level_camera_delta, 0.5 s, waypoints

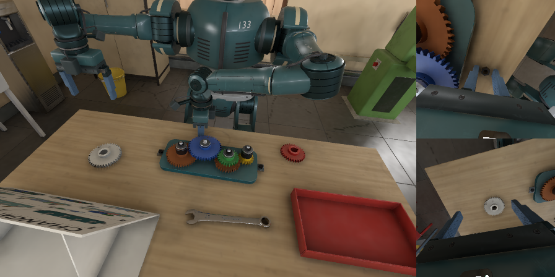R -325 320 514, 0 100 0, 99 0 -15, 110. L -10 490 533, 1 100 0, 3 0 100, 30. Base. Camera 502, 2 69 72, 100 -3 0

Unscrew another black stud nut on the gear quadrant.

R500500500 L502442496500552500515 B500500500
